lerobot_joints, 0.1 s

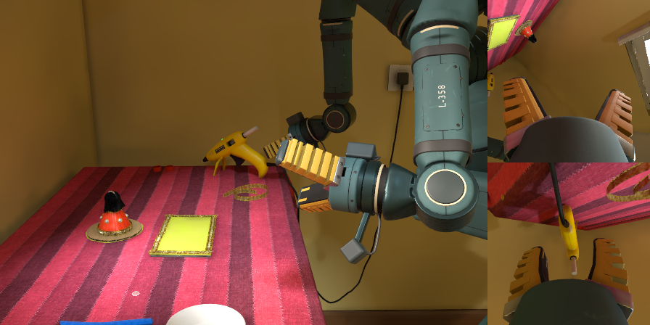R joints 111 35 4 128 -36 -64 2, -2 -661 92, 26 -83 -50, 95 30 0, 64. L joints -72 84 -50 118 -17 -99 -7, 461 -231 217, 34 -94 1, 66 24 71, 87. Torso joints 99. Camera 953 174 423, -68 -68 -28, -71 71 -1
{"right_j1.pos": 111.3, "right_j2.pos": 35.2, "right_j3.pos": 4.3, "right_j4.pos": 128.4, "right_j5.pos": -35.8, "right_j6.pos": -64.2, "right_j7.pos": 1.7, "right_grip.pos": 73, "left_j1.pos": -72.4, "left_j2.pos": 83.7, "left_j3.pos": -49.8, "left_j4.pos": 118.2, "left_j5.pos": -16.7, "left_j6.pos": -98.7, "left_j7.pos": -7.4, "left_grip.pos": 100, "t1.pos": 99.3}

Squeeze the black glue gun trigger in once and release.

{"right_j1.pos": 111.8, "right_j2.pos": 30.3, "right_j3.pos": 1.1, "right_j4.pos": 134.4, "right_j5.pos": -38.9, "right_j6.pos": -66.6, "right_j7.pos": 3.5, "right_grip.pos": 93, "left_j1.pos": -72.4, "left_j2.pos": 83.7, "left_j3.pos": -49.8, "left_j4.pos": 118.2, "left_j5.pos": -16.7, "left_j6.pos": -98.7, "left_j7.pos": -7.4, "left_grip.pos": 100, "t1.pos": 99.6}
